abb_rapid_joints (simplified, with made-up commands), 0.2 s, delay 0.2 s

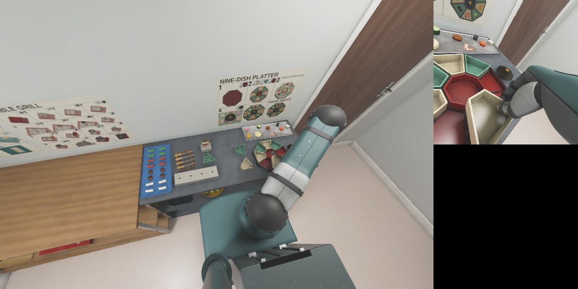R joints 52 64 114 -40 15, 390 -383 98, 19 2 -98, 43 -90 7, 0, tips 14 40 124, 19 51 125, 5 53 125. Torso joints 865. Base. Camera 9 158 985, 55 -11 -83, -20 -98 0
MoveAbsJ [51.9,63.8,114.5,-40.4,15.4], v10, fine, tool0;
g_MoveTo 0.0;
Set_thumb [14.3,39.7,123.5];
Set_index [19.0,51.3,124.5];
Set_middle [4.8,52.7,124.6];
Set_torso [865.3];
Set_base [0.0,0.0,0.0];

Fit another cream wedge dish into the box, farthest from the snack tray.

MoveAbsJ [53.2,64.9,112.9,-40.2,15.6], v40, fine, tool0;
Set_thumb [18.9,65.6,111.2];
Set_index [19.0,34.1,115.9];
Set_middle [4.9,45.5,121.1];
